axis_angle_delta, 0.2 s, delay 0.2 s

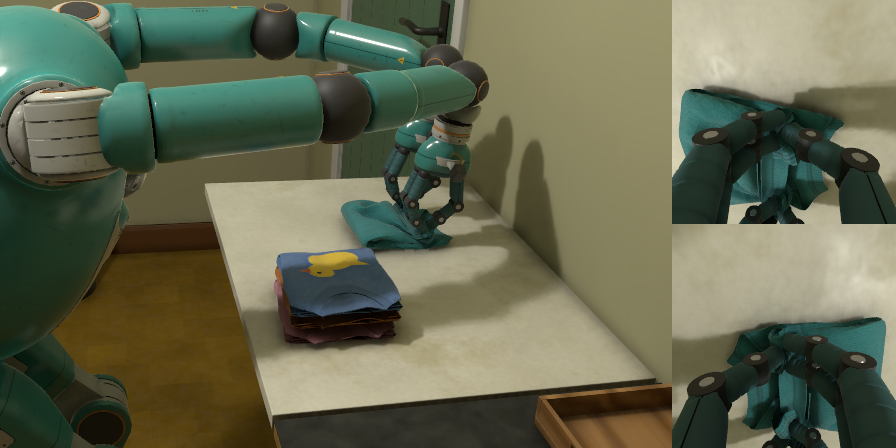R 622 -23 819, -16 0 -99, -99 0 16, 0, tips 0 -8 143, 12 7 145, -12 7 144. L 622 85 818, -17 0 -99, 99 2 -17, 0, tips 0 7 143, 12 -7 145, -12 -8 145. Base. Camera 135 -1285 1418, 24 88 -41, 97 -23 6

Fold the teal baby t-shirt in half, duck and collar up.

right position: 0.7 0.0 0.4; rotation: 0.04 -1.00 0.01 2.9; gripper: 2.4; thumb: 0.0 -1.3 0.2; index: 0.0 1.3 0.2; middle: 0.0 1.3 0.2
left position: 0.6 0.0 0.5; rotation: 0.04 -1.00 0.00 2.8; gripper: 2.5; thumb: 0.0 1.5 0.3; index: 0.0 -1.4 0.2; middle: 0.0 -1.3 0.2
base: 0.0 0.0 0.0
